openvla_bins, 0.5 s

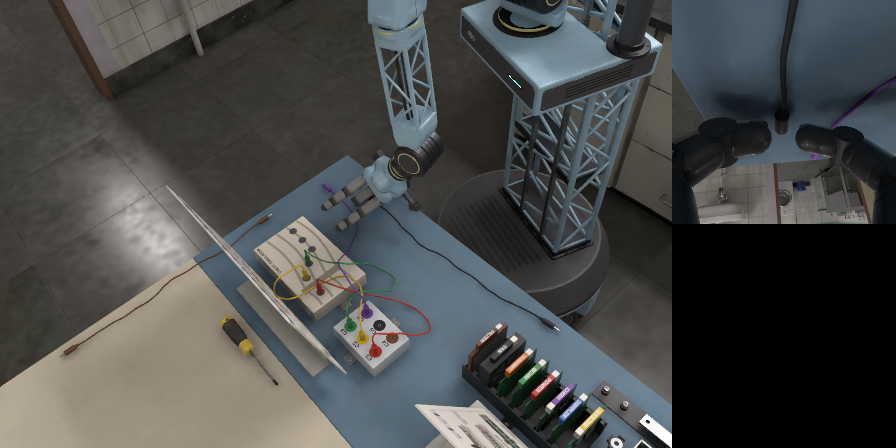R 84 -74 1532, -33 28 90, -76 48 -44, 17, tips 0 -22 158, 30 123 158, 0 19 160, -30 124 157. Base. Camera 1157, -13 -63 -77

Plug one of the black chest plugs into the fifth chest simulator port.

128 133 134 128 128 128 20 128 131 127 128 128 128 128 125 127 128 128 128 128 128 128
